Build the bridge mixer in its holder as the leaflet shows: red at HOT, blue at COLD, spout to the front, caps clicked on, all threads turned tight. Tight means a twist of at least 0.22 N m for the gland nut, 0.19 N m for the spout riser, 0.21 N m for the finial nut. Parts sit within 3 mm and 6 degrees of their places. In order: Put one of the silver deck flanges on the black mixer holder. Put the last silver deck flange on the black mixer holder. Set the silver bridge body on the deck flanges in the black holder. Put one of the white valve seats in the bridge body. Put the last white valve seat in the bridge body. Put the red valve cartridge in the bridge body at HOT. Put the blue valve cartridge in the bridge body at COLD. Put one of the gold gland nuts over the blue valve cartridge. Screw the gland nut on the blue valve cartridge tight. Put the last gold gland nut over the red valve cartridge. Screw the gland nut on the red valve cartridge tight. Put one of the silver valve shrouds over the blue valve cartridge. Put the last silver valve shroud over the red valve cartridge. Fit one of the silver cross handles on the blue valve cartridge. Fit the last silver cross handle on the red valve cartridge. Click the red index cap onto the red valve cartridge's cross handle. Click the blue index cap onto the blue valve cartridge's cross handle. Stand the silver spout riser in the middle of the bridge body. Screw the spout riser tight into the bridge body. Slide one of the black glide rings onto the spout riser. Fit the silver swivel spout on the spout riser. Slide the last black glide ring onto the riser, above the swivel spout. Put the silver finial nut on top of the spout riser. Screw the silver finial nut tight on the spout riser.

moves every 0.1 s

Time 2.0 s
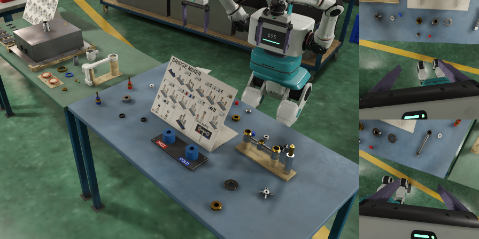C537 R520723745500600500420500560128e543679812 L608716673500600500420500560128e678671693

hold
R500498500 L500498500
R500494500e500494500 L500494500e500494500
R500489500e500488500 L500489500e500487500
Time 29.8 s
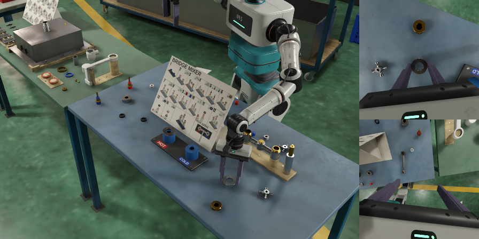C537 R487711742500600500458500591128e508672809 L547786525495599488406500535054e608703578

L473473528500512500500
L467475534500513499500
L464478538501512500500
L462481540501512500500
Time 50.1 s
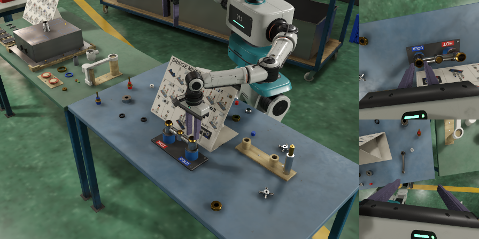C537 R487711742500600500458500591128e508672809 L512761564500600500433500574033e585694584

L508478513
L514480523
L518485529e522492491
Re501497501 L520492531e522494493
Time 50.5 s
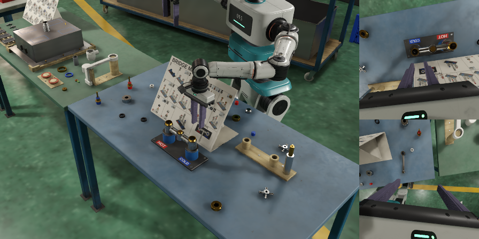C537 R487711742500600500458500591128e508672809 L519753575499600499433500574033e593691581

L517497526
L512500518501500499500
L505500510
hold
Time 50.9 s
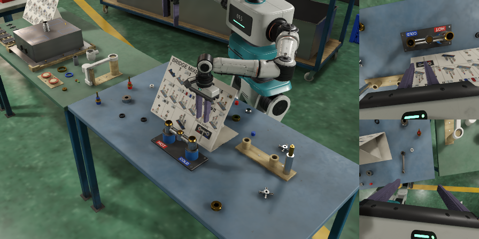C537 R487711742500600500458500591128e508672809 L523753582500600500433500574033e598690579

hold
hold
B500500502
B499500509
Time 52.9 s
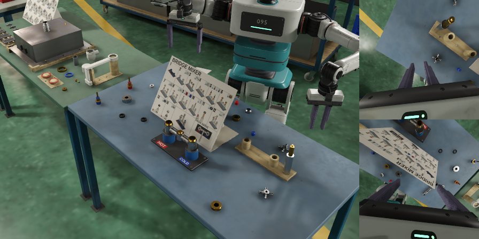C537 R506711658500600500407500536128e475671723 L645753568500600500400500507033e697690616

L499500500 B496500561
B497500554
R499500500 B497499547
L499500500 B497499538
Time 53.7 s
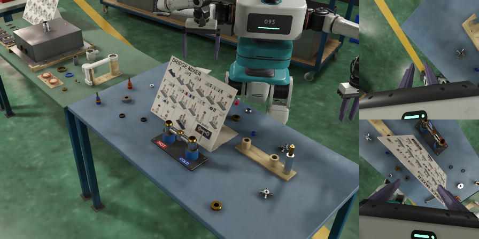C537 R522711640500600500401500516128e478672694 L676753580500600500401500486033e719690642

hold
hold
hold
hold
hold
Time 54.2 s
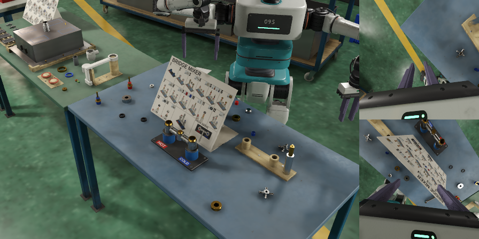C537 R522711640500600500401500516128e478672694 L675753580500600500401500486033e719690641

R490502503500505500500
R478505507500511500491
R464509512500518500500
R453512517500523500476
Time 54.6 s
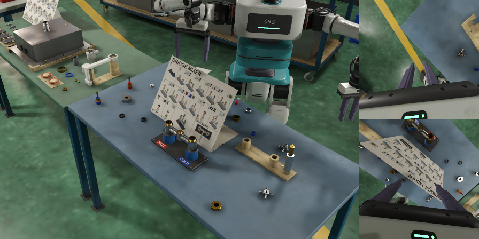C537 R510714644501600500407500536109e475675701 L675753580500600500401500486033e719690641

R448516523500524501500
R448518528500522501486
R451520532500521501500
R454522534500520500487
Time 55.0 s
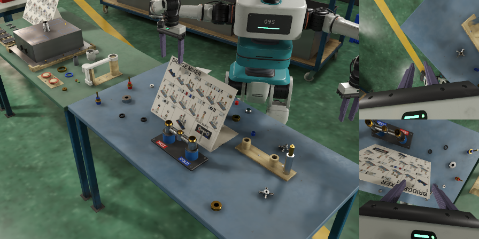C537 R487722657500600500424501565080e472686720 L675753580500600500401500486033e719690641

R458525538501519500500
R462527541501519501487
R467529543500519501500
R472531544500518501487e516513551
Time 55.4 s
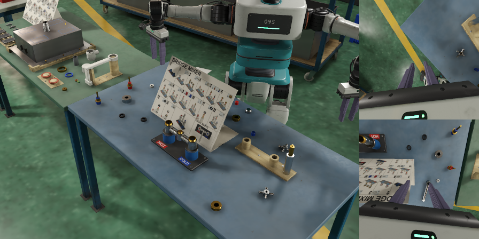C537 R472735675501600499446501584054e475696742 L675753580500600500401500486033e719690641

R476534545501518500500e521500554
R479536545501518501497e524487551
R483539544500518501500
R486543541500519501500
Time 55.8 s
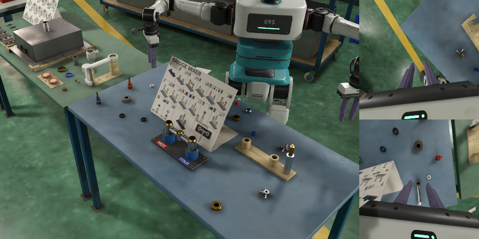C537 R463752695500600500472500596048e485694764 L675753580500600500401500486033e719690641

R490547536500519500500
R493550531500518500500e519505521 Le500501500
R496546522500512500500e512506513
R498539512500505501500e506505506 Le499499499
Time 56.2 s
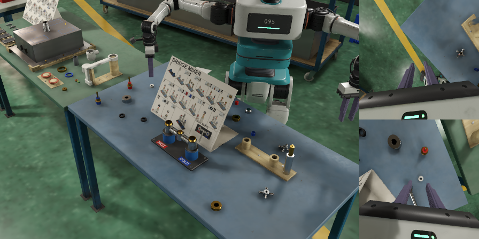C537 R461773707501600500494500600048e493695773 L675753580500600500401500486033e719691641

R499529506e502504502
R499520502e500502500
R500513501500500500500
R500506500
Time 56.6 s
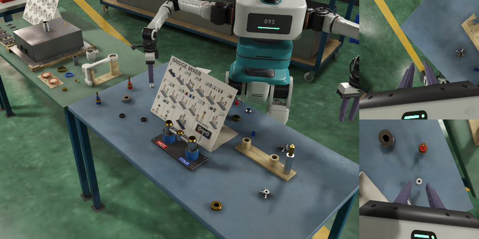C537 R460781708500600500494500600048e493697773 L675753580500600500401500486033e719690641

R500502500
R500501500
hold
hold
R501505500
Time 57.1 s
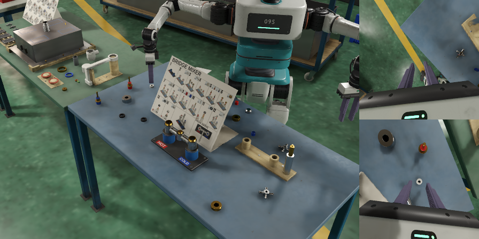C537 R460781708500600500494500600048e493697773 L675753580500600500401500486033e719690641

R501510500
R500515500
R500518501
R500516501e498505497
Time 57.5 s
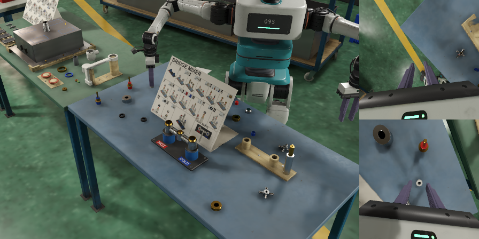C537 R460788708500600500494500600048e492697772 L675753580500600500401500486033e719690641

R500511500500500500464
R500506499
hold
hold
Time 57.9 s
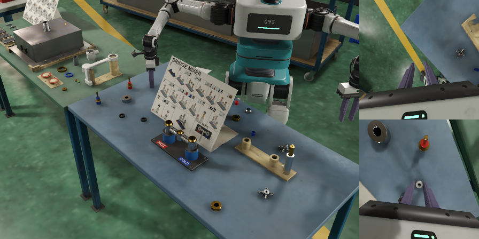C537 R460791708500600500494500600023e492698771 L675753580500600500401500486033e719690641

R500500500
hold
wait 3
R499488495 L490503505500502500500
R497476488500498500500 L478506511500503500503
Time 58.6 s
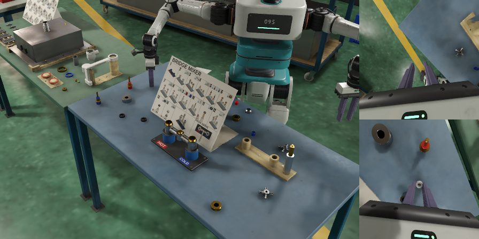C537 R460787707500600500494500600022e492697771 L672754582500600500401500488033e719691641

R494471472500491500500e486499483 L466509517500505500500
R492470455500484500500e477501470 L456511521500506500508
R492472445500483500500e471498457 L450513524500507500500
R494476441500484500500e472494453 L449514525500506500511
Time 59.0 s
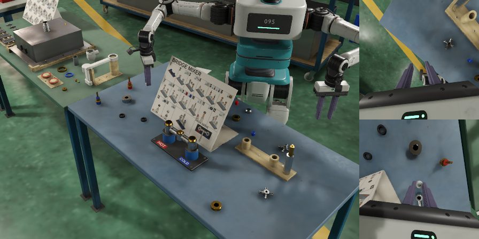C537 R457775686500600500472500596022e483697759 L653759592501600499400501497045e714692637

R497479439500485500500e475495448 L448514526501505501500
R499480438500486500500e479494445 L447514526501505501504
R503482437500487500500e484492444 L448514526500505500500
R506484437499487500500 L448513526500505500504
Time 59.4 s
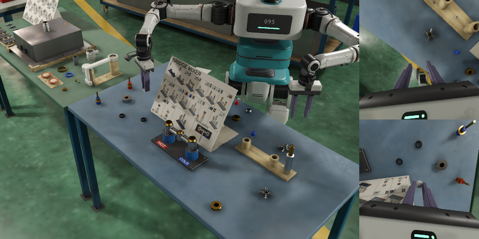C537 R457766659501600501452500588022e473694735 L630765603501600500400501504053e702695630

R510485438499487501500 L448513526500505501500
R514486439499487501500 L448513526500505501505
R518487439499487500500 L448514525500505501500
R521489440499487500500 L448514525501505501505
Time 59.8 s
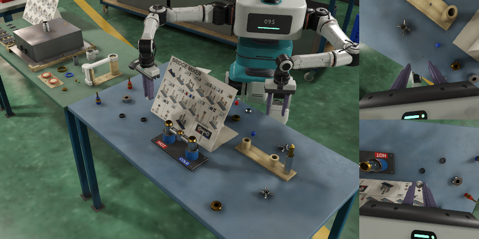C537 R464760632501600501436500577022e472689709 L606771615501600500401501512063e683699624

R524490441499487501500 L448513525500505501500
R528491442499486501500 L448513526500506501500
R531493444499485500500e523493447 L449513526500506501500
R532496447500484500500e528495450 L450513524500506501500
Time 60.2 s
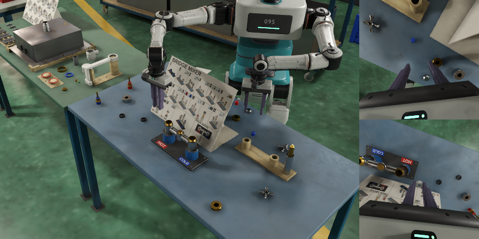C537 R476756606501600501420500560022e480687684 L584777626500600500402500521063e661703624

R530498455499484500500e527499458 L456511522500506500500
R526503466499485501500e523501469 L465509518500506500503
R517506478499490501500 L475506513500505501500
R510509487 L482504508
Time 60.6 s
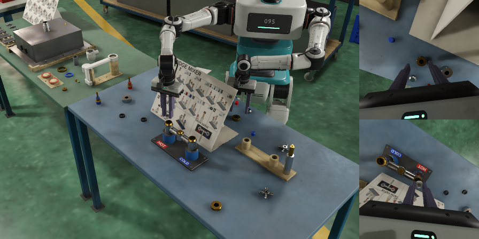C537 R486758593500600500411500545022e491687668 L570781633501600501404501528063e645706628

R504509494 L491505504499501501500
R501506498 L497504501499500501503
L500503500
R500502500
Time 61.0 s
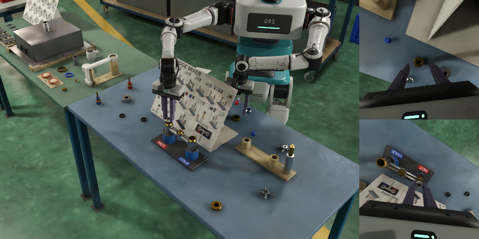C537 R487760592500600500411500545022e492688667 L568782634500600500404500528066e643707628

hold
L500500500
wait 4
R499500501
R499502501
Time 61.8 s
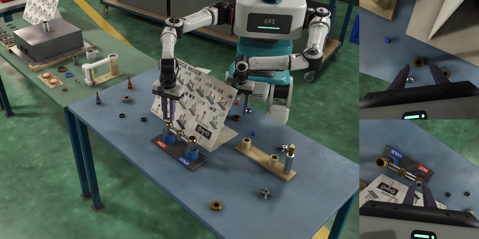C537 R486761592500600500411500545022e492688667 L568782634500600500404500528066e643707628

R499506501
R499510500
R500507500
hold
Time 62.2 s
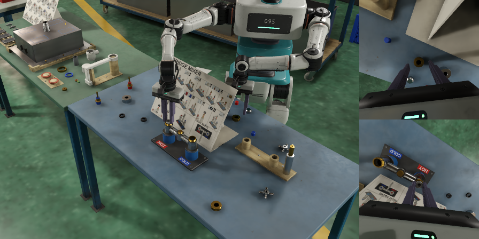C537 R486764592500600500411500545022e492690667 L568782634500600500404500528066e643707628

hold
hold
R500500500500500500510
hold
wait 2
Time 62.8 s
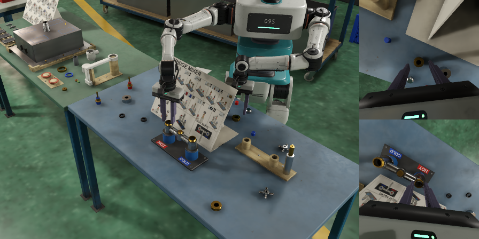C537 R486764592500600500411500545032e492690667 L568782634500600500404500528066e643707628

hold
hold
R499496502
R496489506
R491486518500504500500
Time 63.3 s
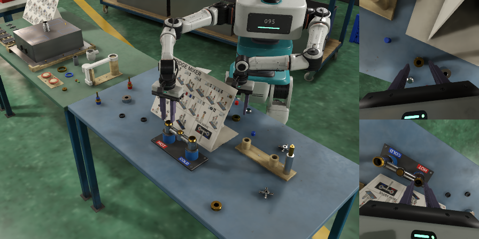C537 R486762593500600500411500545032e490689668 L568782634500600500404500528066e643707628

R483490533500511500500
R476496546500515499503
R473499553500514499500
R472502557501513499504
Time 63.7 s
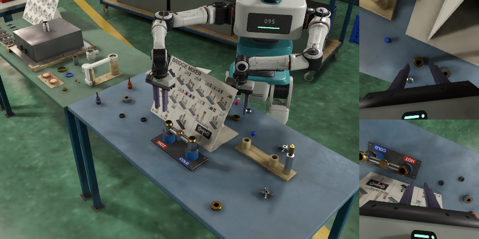C537 R476759612500600499421500561032e478687687 L568782634500600500404500528066e643707628

R472503557501512500500
R472504557501511500505
R471505557501510499500
R472506556501510499500
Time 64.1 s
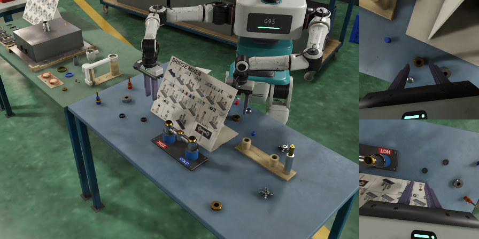C537 R464761637500600500433500574037e472690712 L568782634500600500404500528066e643707628

R472507556501510500500
R471507556501510500503
R471507556500510500500e507509547
R472508556500511500500e510511544
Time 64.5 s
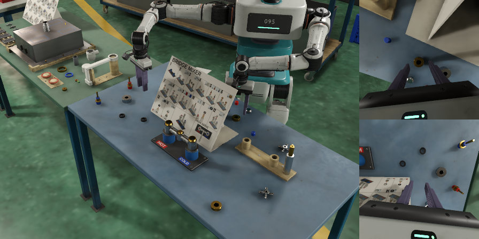C537 R451764662500600499445500583040e473693735 L568783634500600500404500528066e643707628

R472508556501511500500e511510540
R472507556501511500503
R472508556501512500500
R474508552501513500500
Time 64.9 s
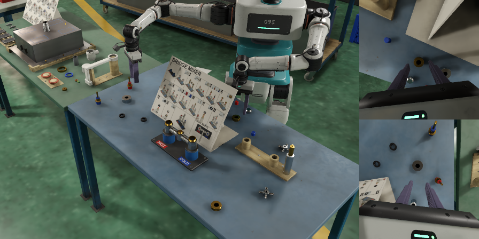C537 R439767687500600500461500592043e478696751 L568782634500600500404500528066e643707628

R477507545501513500500e511505521
R482505534500511500500
R487504524500507500500
R492503515501504501500
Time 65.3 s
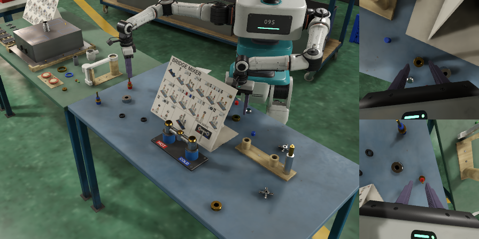C537 R431770703501600499476501597043e482698758 L568782634500600500404500528066e643707628

R497503506
R500503501
R500503500
hold
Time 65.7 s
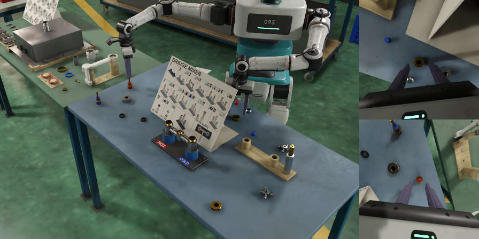C537 R430771705500600500477500597043e482697759 L568782634500600500404500528066e643707628

R500500499
hold
hold
hold
